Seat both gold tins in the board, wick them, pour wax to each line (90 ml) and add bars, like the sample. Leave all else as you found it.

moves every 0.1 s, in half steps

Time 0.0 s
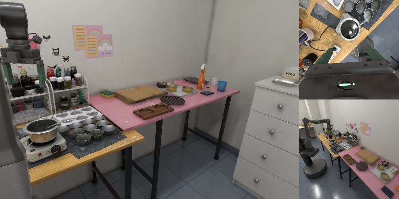C521 R394553417500600500600500491110e430487332

R502498498
hold
B502498500
B505496500
R502500500 B509493500
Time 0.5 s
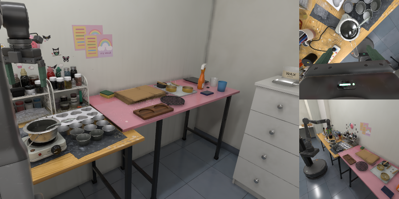C521 R395553418500600500600500491110e431487333

B513490500
B517488500
B520485500
B522483500
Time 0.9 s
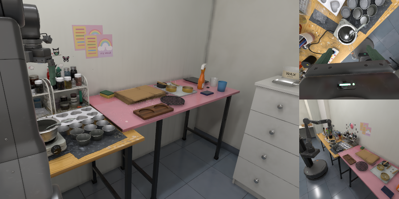C521 R401553425500600500600500491110e436487339

B525480500
B529478500
B532475500
B535473500
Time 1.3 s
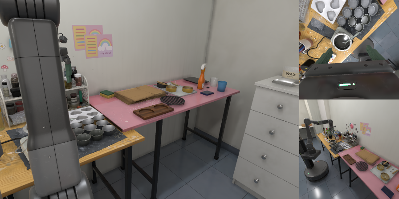C521 R412553437500600500600500491110e447487350

B537471500
B540469500
B543467500
B545466500
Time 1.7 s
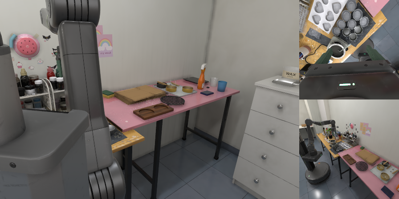C521 R428553453500600500600500491110e461487366

B547464500
B550462500
B552460500
B553459500
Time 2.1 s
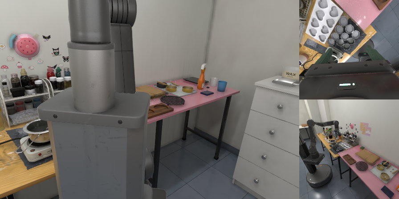C521 R446553473500600500600500491110e479487386

B555458500
B557457500
B558456500
B558455500
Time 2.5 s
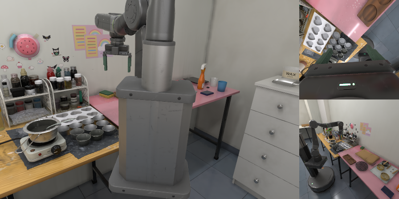C521 R467553496500600500600500491110e500487408

B559454501
B560453501
B561453500
B561453499
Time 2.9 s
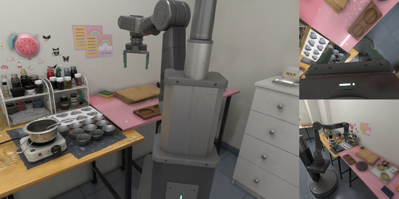C521 R489553520500600500600500491110e522487432

B561454500
B561454500
B560454500
B560453500
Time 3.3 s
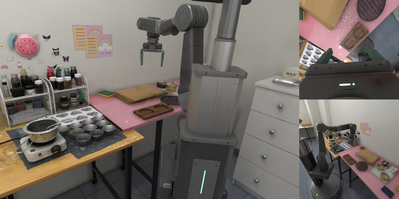C521 R511553544500600500600500491110e544487456

B559454500
B558455500
B557456500
B556457501
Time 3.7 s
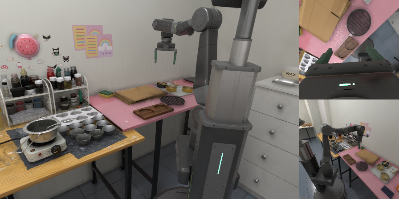C521 R533553567500600500600500491110e566487479

B554459500
B553460500
B551461500
B549462500
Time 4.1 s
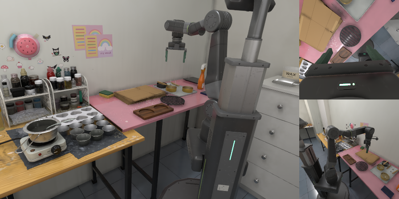C521 R552553588500600500600500491110e585487501

B546464500
B544466500
B542468500
B539470500
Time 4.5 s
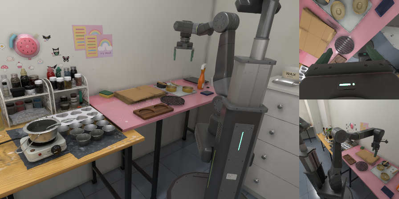C521 R568553606500600500600500491110e602487518

B537472500
B534474500
B531476500
B527479500
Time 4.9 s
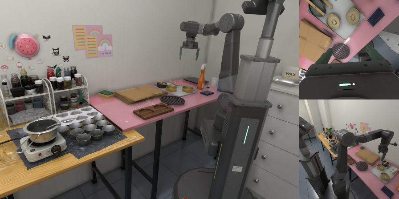C521 R580553619500600500600500491110e614487532

B524481500
B521484500
B518486500
B515489500
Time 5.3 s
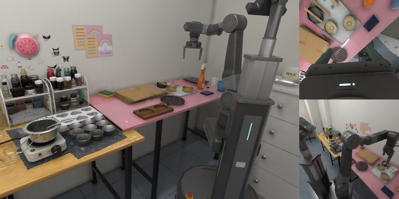C521 R587553627500600500600500491110e622487541

B511491500
B508494500
B504497500
hold
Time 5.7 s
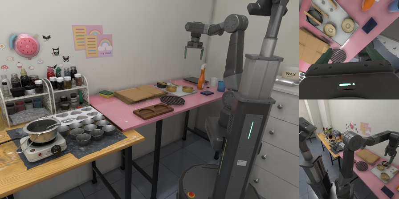C521 R590553630500600500600500491110e625487544

hold
hold
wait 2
E505500
E527498
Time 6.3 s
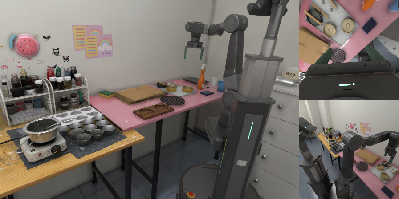C521 R589553629500600500600500491110e625487544

E559495
E591493
E609492
E609492
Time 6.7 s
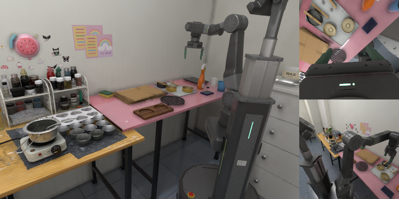C521 R589553629500600500600500491110e625487544

E589493
E555495
hold
hold
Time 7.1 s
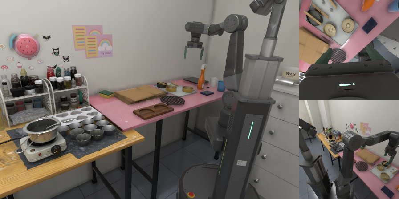C521 R589553629500600500600500491110e625487544

hold
hold
hold
hold
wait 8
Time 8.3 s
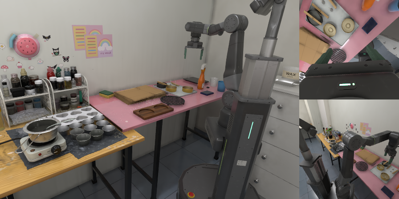C521 R589553629500600500600500491110e625487544

hold
hold
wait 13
R503520503500492500500
R504542510500482500500
